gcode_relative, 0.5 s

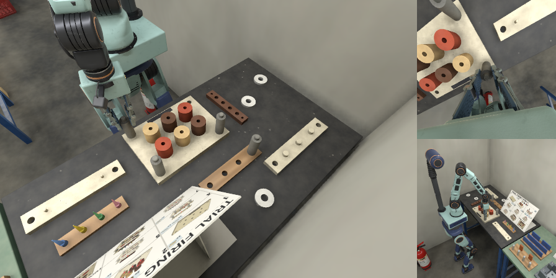R 297 -151 105, 0 0 -100, -31 -95 0, 28. Base. Camera 751 -252 628, -38 39 -84, 69 73 3

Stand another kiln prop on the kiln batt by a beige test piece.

G91 G1 X0.0 Y0.1 Z-6.6 A0.0 B0.0 C0.0 S0.0
